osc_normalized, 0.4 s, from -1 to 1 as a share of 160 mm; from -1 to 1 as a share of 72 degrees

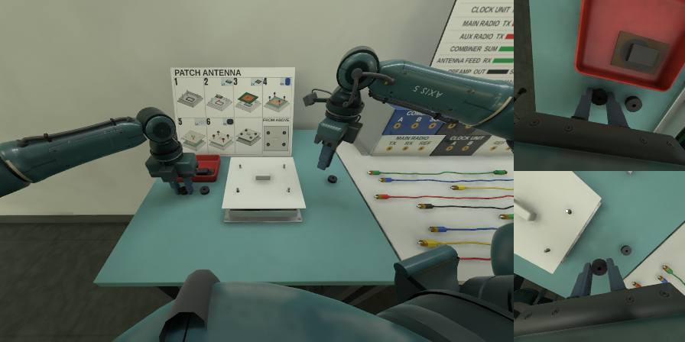R 391 -289 916, 0 0 -100, 56 -83 0, 27. L 495 88 812, 0 0 -100, -27 -96 0, 25. Base. Head -16 42. Camera 109 -24 1192, 71 -21 -67, -28 -96 0

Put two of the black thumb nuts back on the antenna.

[-0.132, 0.435, 0.147, 0.001, 0.002, 0.217, 0.64, -0.001, 0.000, 0.113, 0.000, 0.000, 0.000, 0.63, 0.000, 0.000, 0.000, 0.000, 0.000]
